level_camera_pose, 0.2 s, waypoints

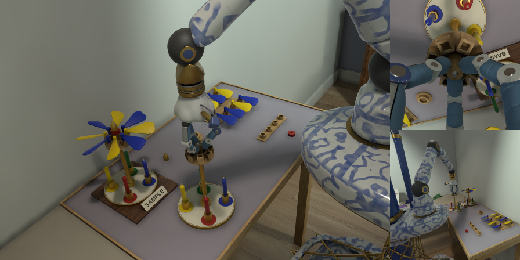R -47 540 680, 0 100 0, -100 0 1, 12, tips 0 -14 145, 12 7 144, -12 7 145. Base. Camera 761, -6 59 81, 99 10 0
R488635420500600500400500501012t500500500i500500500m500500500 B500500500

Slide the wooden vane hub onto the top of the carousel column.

R488639420500600500400500501000t500511494i486493492m515492491
